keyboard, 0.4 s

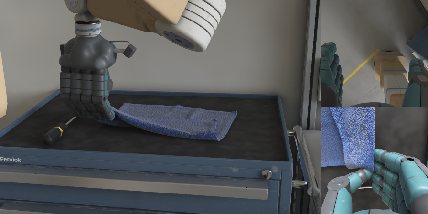R -168 351 1044, 1 100 1, -37 1 -93, 0, tips 0 -16 180, 43 6 183, 14 6 183, -14 5 183, -43 5 183. L -932 310 862, 0 100 0, 83 0 57, 156, tips 0 97 180, 43 -93 183, 14 -93 183, -14 -93 183, -43 -93 183. Camera 407, -1 32 95, 100 3 0

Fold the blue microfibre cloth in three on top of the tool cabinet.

R> a8 f18 s10 e5
